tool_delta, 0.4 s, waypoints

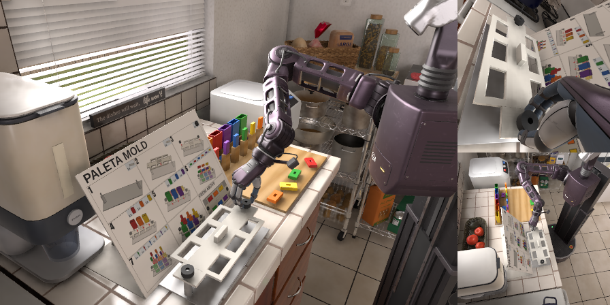R 65 562 755, 0 100 0, -88 0 -48, 21, tips 12 22 104, 20 56 105, 6 55 105, -8 34 53, -18 33 49. Base. Camera 643, 2 48 88, 100 -3 0

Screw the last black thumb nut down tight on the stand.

R500501500500500597484t502521493i498489497m499490496r500500497l501501498 B500500500
